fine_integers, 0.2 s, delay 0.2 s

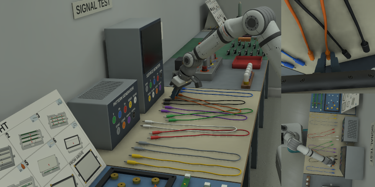R 604 -381 16, 43 -26 -86, 51 86 0, 11. Camera 380 1316 631, 21 -92 -33, -98 -20 -7
60354,-38095,1571,6962,25295,-1930,1077

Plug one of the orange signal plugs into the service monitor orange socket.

60464,-37935,3308,5887,25450,-1612,15
